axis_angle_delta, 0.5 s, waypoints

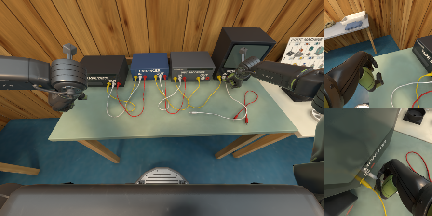R 653 -401 838, 41 43 -80, 17 -90 -39, 0, tips 16 37 106, 19 54 109, 7 45 63, -10 43 56, -22 42 51. L 383 338 980, 40 7 -92, 19 -98 0, 7, tips 17 -31 106, 18 -63 108, 6 -44 74, -10 -40 66, -22 -39 60. Base. Head 0 54. Camera 93 -1 1327, 59 0 -81, 0 -100 0

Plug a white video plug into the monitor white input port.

right position: -0.1 0.1 -0.1; rotation: 0.51 0.58 0.63 0.1; thumb: 0.2 1.0 -0.5; index: 0.2 -1.2 -0.7; middle: 0.0 0.0 0.0; ring: -0.1 0.0 0.0; little: 0.0 0.0 0.1
left position: 0.2 0.0 -0.1; rotation: -0.18 0.98 0.10 0.1; gripper: 0.7; thumb: 0.0 -0.1 0.0; index: 0.0 0.0 -0.1; middle: 0.0 0.0 0.0; ring: 0.0 0.0 0.0; little: 0.0 0.0 0.0
base: 0.0 0.0 0.0
head: -0.1 0.0
